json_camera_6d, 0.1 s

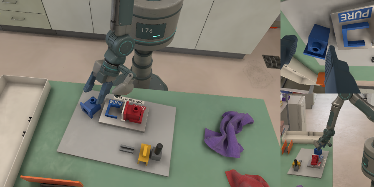R -160 25 785, -38 78 50, 76 57 -32, 59. Camera 760, 7 -56 -83
{"arm": {"position": [-0.160, 0.025, 0.785], "rotation": [0.534, -0.254, 0.807, 0.756, 0.570, -0.321], "gripper": 0.059}}

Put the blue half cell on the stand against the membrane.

{"arm": {"position": [-0.173, 0.048, 0.800], "rotation": [0.534, -0.253, 0.807, 0.756, 0.570, -0.321], "gripper": 0.059}}
